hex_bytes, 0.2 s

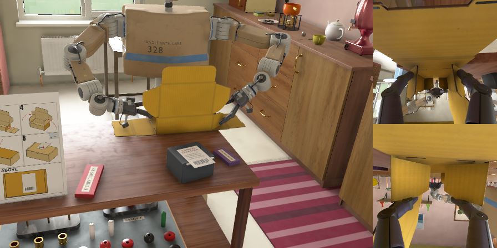R -70 620 1368, 95 16 28, -29 1 96, 68, tips 0 -43 146, 0 41 146. L 176 667 1444, -75 62 -23, 28 0 -96, 91, tips 0 55 148, 0 -53 149. Base. Camera 1497, 3 44 90, 100 -6 0

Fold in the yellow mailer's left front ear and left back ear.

8008008008008008006CB8008008008008008007628008CE8008008005E18007CF7FC8008347FB800800800
